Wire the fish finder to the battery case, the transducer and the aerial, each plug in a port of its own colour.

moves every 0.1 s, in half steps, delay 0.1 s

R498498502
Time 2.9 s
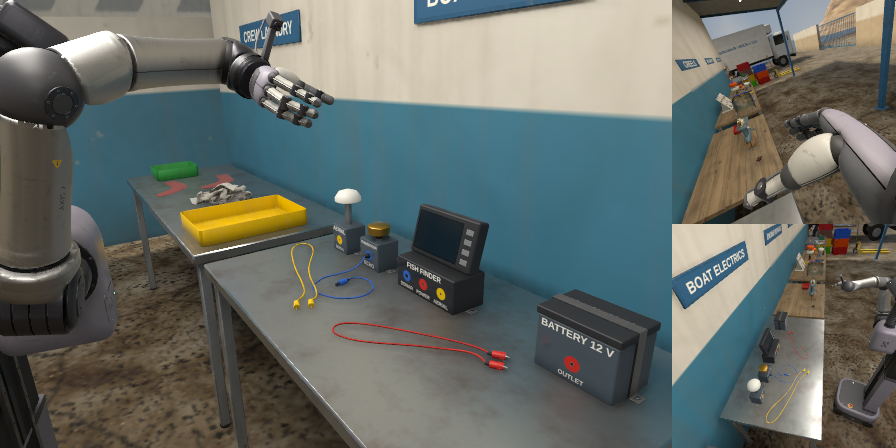C518 R495509417590541484483500402081t513490603i518589604m503590605r489590602e418500387

hold
Ri501500500r500491501
R500500502m501500500r500464495
Ri502500500m502500500r502446473
R500500502r502456456
Rr502479460
hold
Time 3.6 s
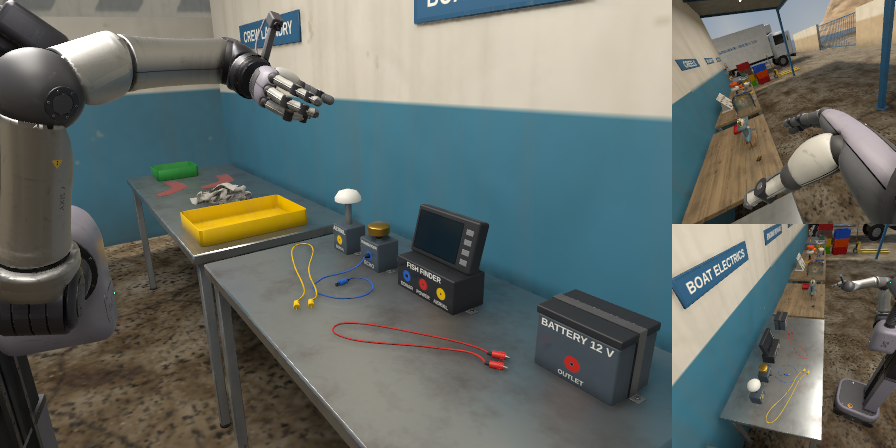C518 R495509417590541484483501402081t513490603i519589604m505590605r491537579e418500387

hold
Rr500500497
B503501501
B511504505
B522508509
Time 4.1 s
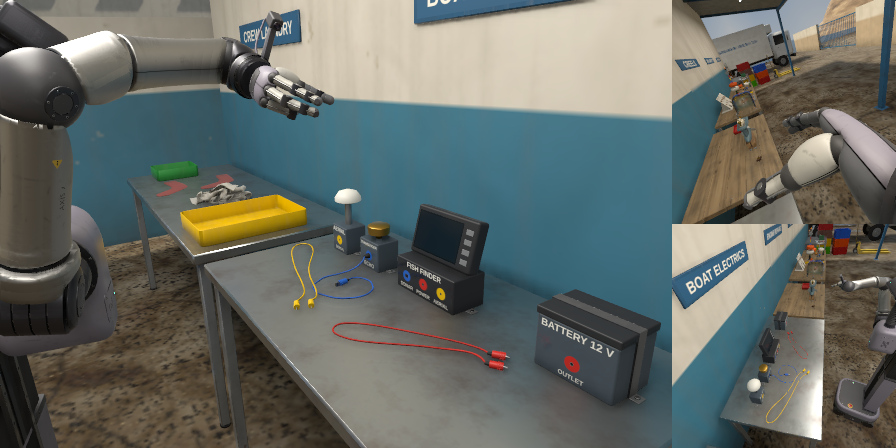C518 R495509417590541484483501402081t513489603i520589604m505590605r491534556e419500387

B533513514
B542517518
B550521522
B557523525
B562525527
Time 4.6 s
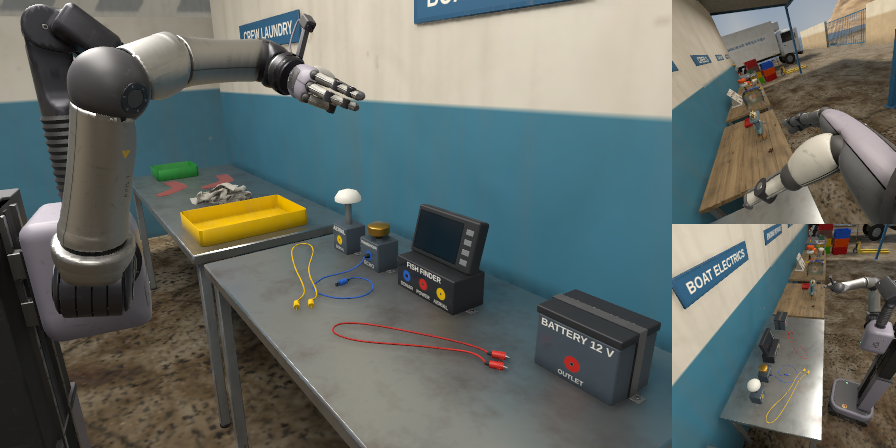C518 R510509436591541489488501401081t513489603i520589604m505590605r491534556e435500402

B564526528
B564526528
B563525528
B560524527
B554522524
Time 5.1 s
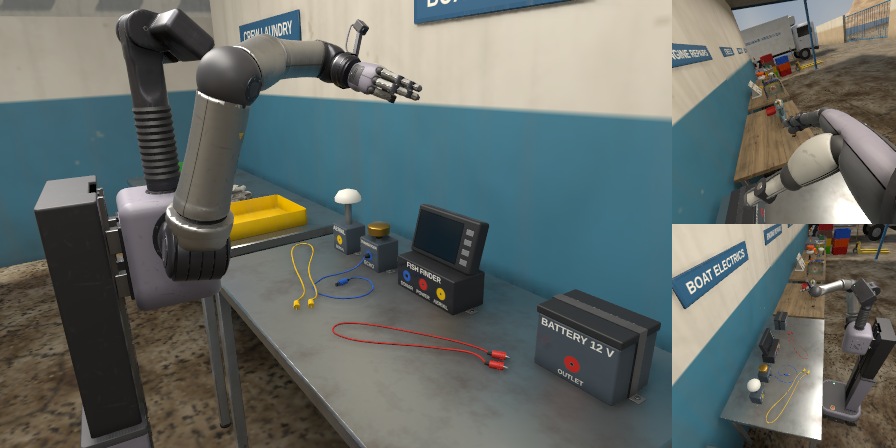C518 R536509473591541498498500400081t513489603i520589604m505590605r491534556e464500432

B547519520
B538515517
B528511513
B518507508
hold
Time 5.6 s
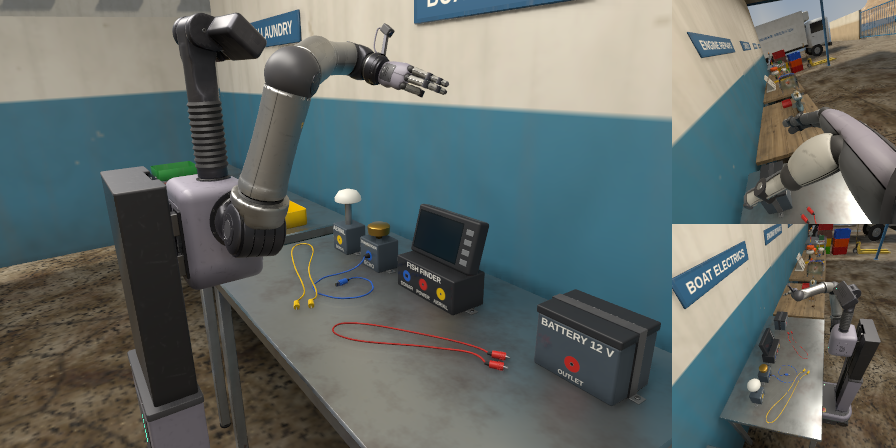C518 R551509502591541505505500400081t513489603i520589604m505590605r491534556e483500454

hold
hold
hold
hold
hold
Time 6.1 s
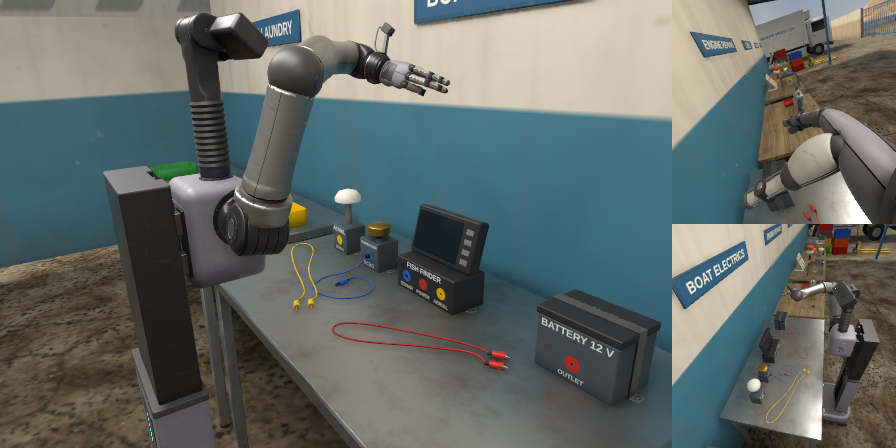C518 R551508502591541505505501400081t513489603i520589604m505590605r491534556e484500456

hold
hold
R496500502
R496508506502502502500
R491518514508504506500t500504501i500494501m500496500
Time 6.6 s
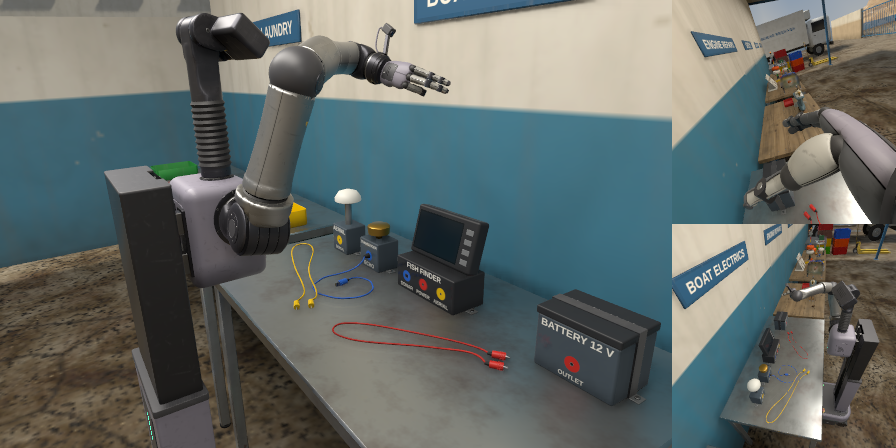C518 R552509503591541505505501400081t513489603i520589604m505590605r491534556e484500456

R485534525517508515500t500512501i500485501m500488500
R480550535527514525500t500511501m500488500
R476562545536520538500t500513500i500489500m500488500
R474572549542524548500t500511500i500489500m500488500
R472574551548526554500t500512500i500488500m500488500
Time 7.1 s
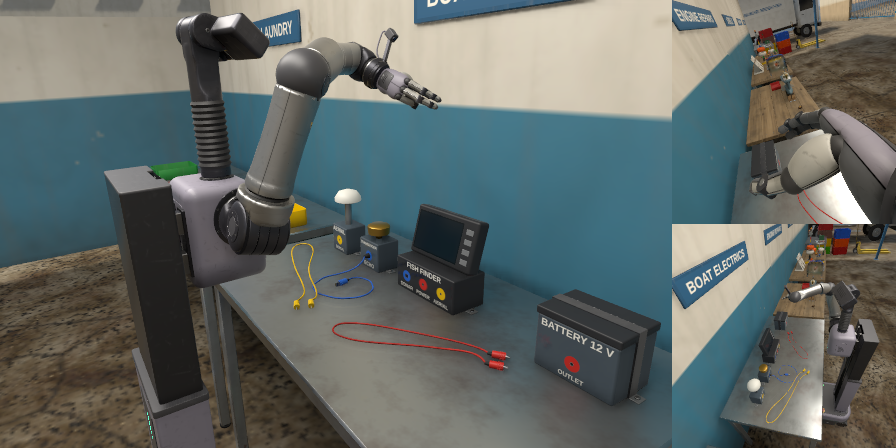C518 R548517508586552505497514401061t513502605i520574605m505577605r491534556e487501461

R472576551550528556500t500513500i500489500m500488500
R472576549552532556500t500510500i500495500m500493500
R474578549552534554500t500503500i500496500m500495500
R474580551550536552500t500503500m500496500
R472582551550536550500t500503499i500496499m500497499
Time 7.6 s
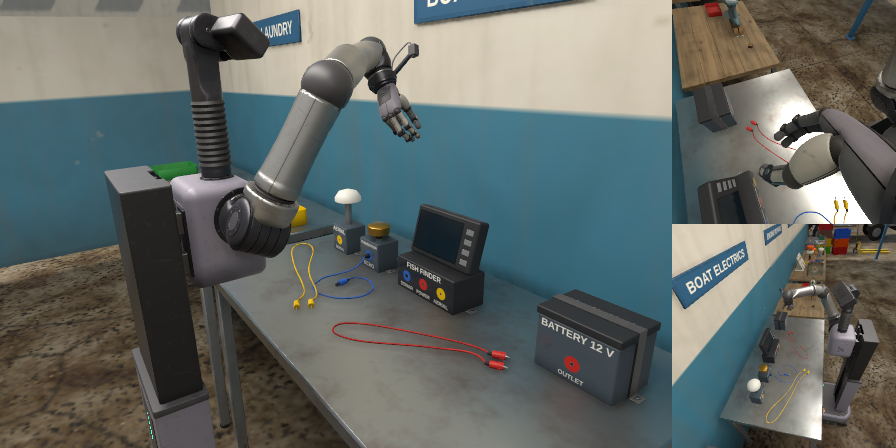C518 R542534519560579513465541416032t513517605i520561606m505562605r491534556e497506467

R470584553550540546500t501514497i499492498m500493498r500500498
R466586552548544544500t500501500i500501500m500499500r501500500
R466590554546546538500m500501501
R463592556542548536500r500500501e545538470
R463594556537550532500e553552470
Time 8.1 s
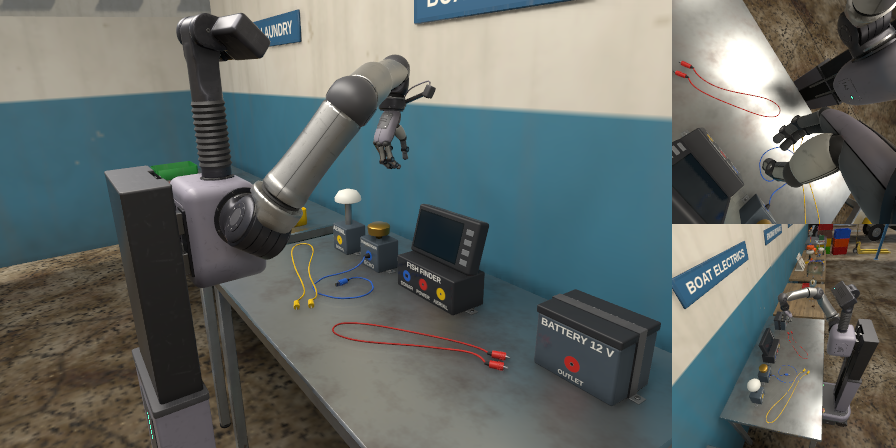C518 R535553531538588529428548449024t513522604i520558605m505558605r492534555e507513465

R461596558533552532500e557562473
R461596558529554531500e557568479
R461596558525554531500e549562488
R463596558517554531500e544564500
R463596558511554533500e537560514
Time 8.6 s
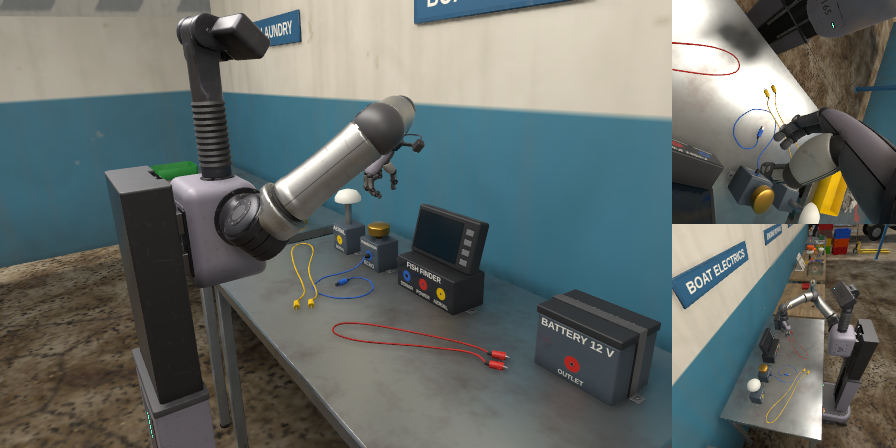C518 R527574543530588537407535493028t513519604i520560605m505559605r492534555e518525460

R463594560502554536500e535564528
R463592558494554540500e530562539
R465590558486554543500e528568549
R467588555480552545500e524574553
R469586555476552547500e519582557
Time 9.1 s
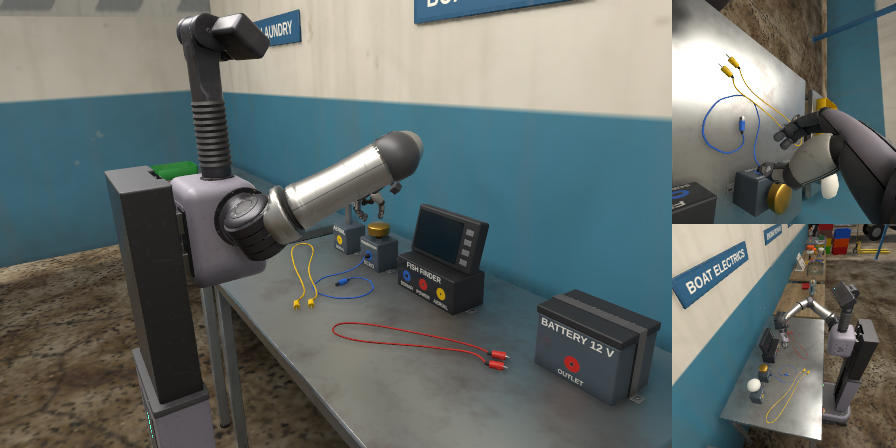C518 R519594555518595526406509532028t513519604i520560605m505559605r492534555e525538467

R470584553472550549500e513586557
R470584551470550549500e509594556
R470586549468548549500e502592554
R470590549466548547500e495598556
R468592547466548545500
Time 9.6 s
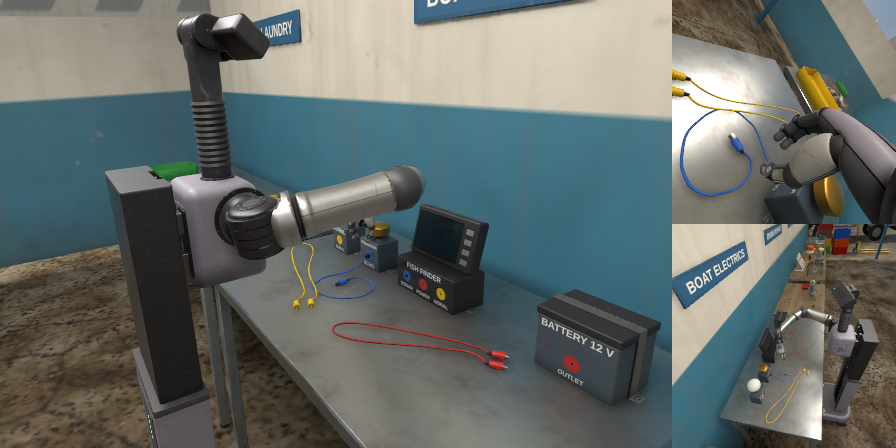C518 R512613566488599504425489565028t513519604i520560605m505559605r492534555e528557479

R468588543470544539500
R470582537477536529500e482574537
R475562527485526519500
R481544517492516510500
R490520510496508504500
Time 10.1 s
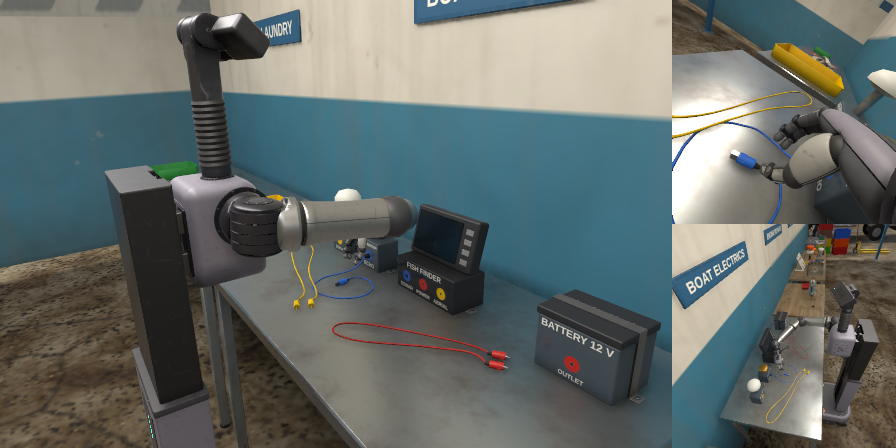C518 R505631574461592491451488587028t513519604i520560605m505559605r492534555e525574489

hold
hold
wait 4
R496496500
hold
hold
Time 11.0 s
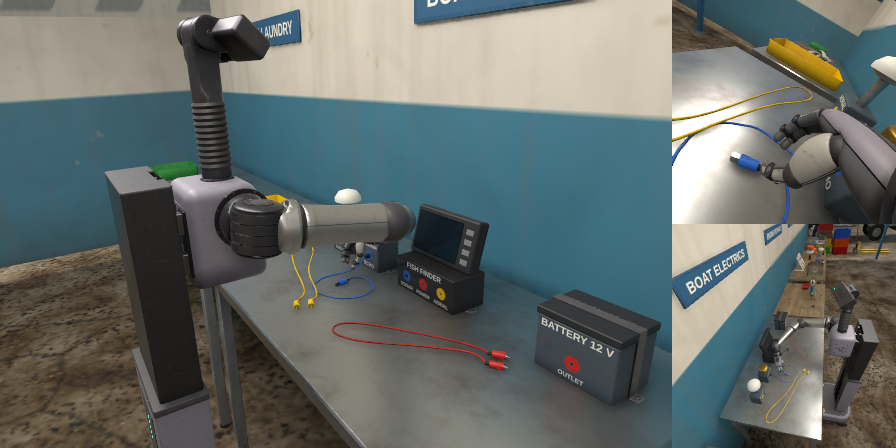C518 R504634575459591491455489588028t513519604i520560605m505559605r492534555e524576490

hold
R500508502
R500518502
R500534504
R500546504
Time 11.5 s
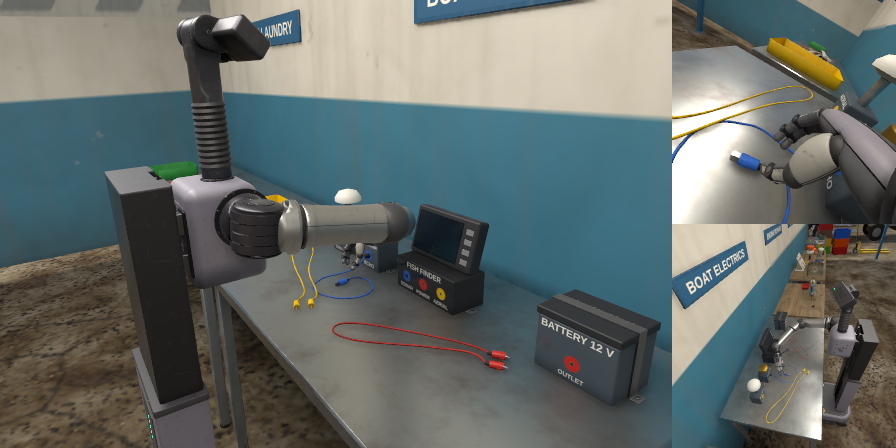C518 R504636575459591491455489588028t513519604i520560605m505559605r492534555e524577490

R492552502
R486550497502500500500
R478542495
R478532493
R482522495500500500500
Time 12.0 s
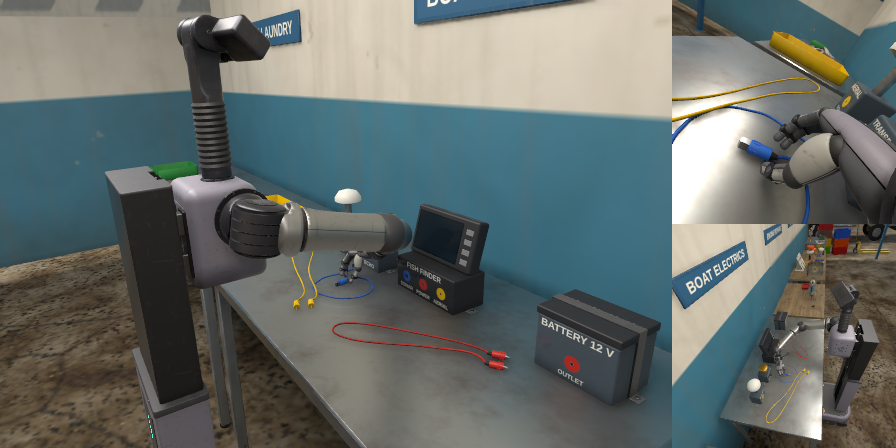C518 R502646575459591491455488588028t513519604i520560605m505559605r492534555e522583492

R488514497
R490510498
hold
hold
hold
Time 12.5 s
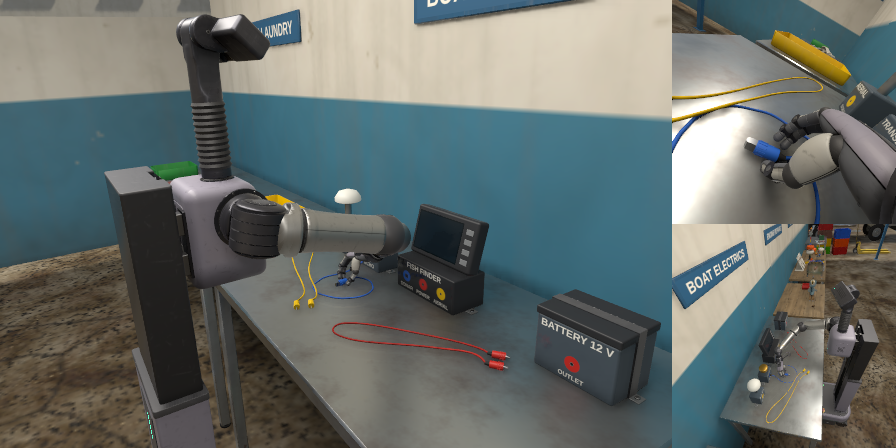C518 R501647575459591491455488588027t514520604i520560605m505559605r492534555e522584491

R496506498t499502501i500496500m500495500
R496502498t499503501i500495500
Rt499504500i500495500m500495500
Rt499505500i500495500m500494500
Rt499505500i500495500m500495500
Ri500495500m500494500
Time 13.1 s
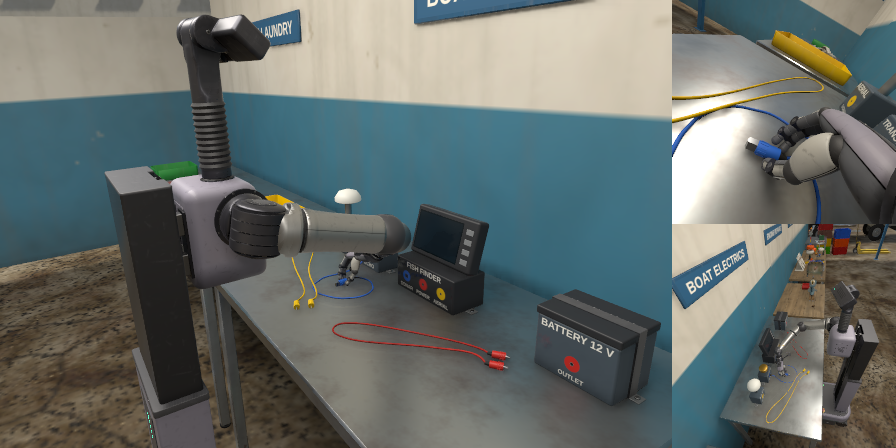C518 R500647575459591491455488588016t514525605i520554605m505553606r492534555e522584491

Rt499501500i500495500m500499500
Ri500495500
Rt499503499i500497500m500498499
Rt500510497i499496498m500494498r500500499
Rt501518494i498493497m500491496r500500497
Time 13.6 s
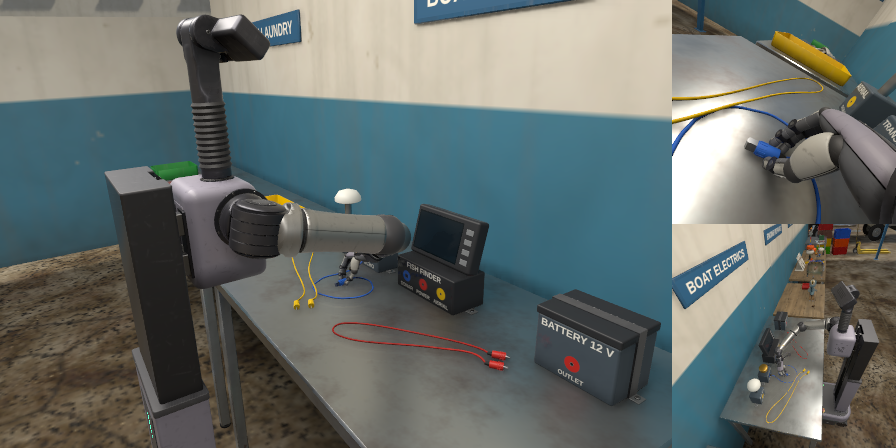C518 R500647575459591491455488588012t513525605i520549606m505551606r492534555e522584491

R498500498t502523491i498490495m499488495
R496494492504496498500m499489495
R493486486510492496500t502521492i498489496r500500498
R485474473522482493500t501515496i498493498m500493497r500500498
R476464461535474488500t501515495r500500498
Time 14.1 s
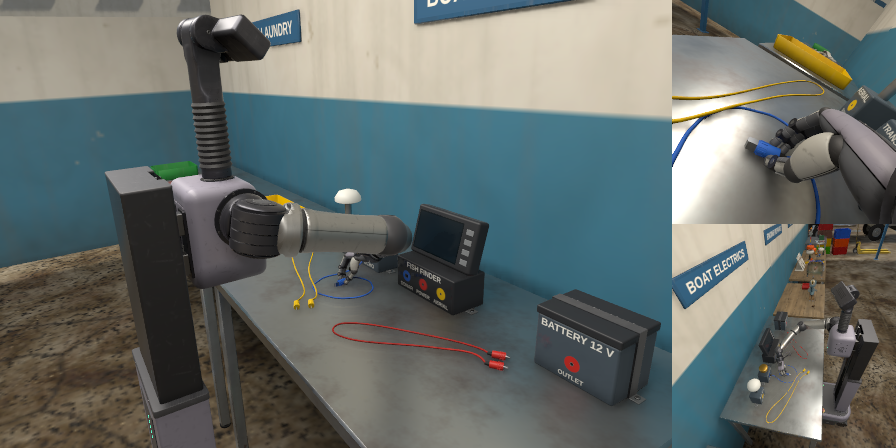C518 R500646573460591493452485587009t513528604i520549605m505549605r492534552e523584490

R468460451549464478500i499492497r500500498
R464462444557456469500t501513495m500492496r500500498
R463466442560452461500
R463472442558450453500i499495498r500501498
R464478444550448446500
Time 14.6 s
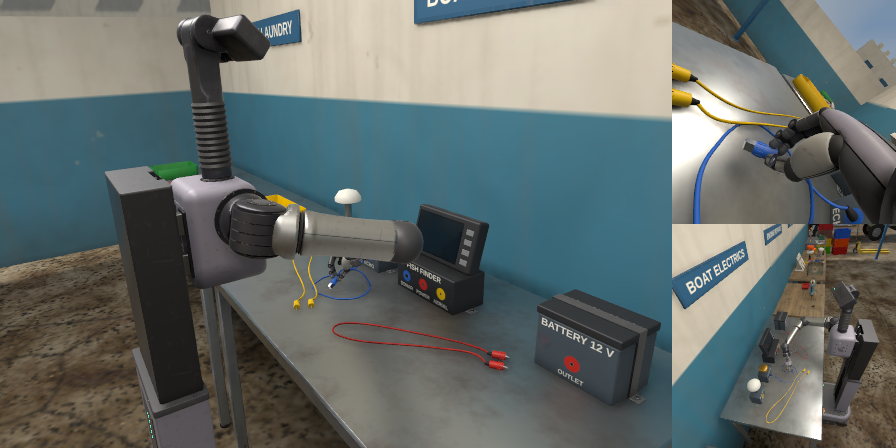C518 R494639563478595520426470560006t513529604i520547605m506549606r492534549e528582475

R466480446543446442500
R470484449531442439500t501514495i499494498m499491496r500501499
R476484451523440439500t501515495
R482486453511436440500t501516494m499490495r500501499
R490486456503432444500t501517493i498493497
